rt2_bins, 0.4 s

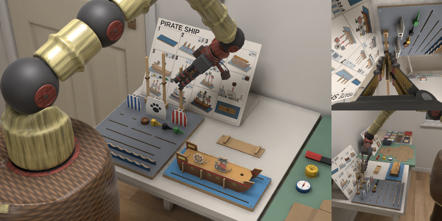R 714 140 147, -13 63 -76, -98 -20 0, 8. Base. Camera -508 -922 1207, 59 55 -59, 67 -74 -2

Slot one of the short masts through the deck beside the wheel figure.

0 128 128 132 128 128 128 255 128 128 128
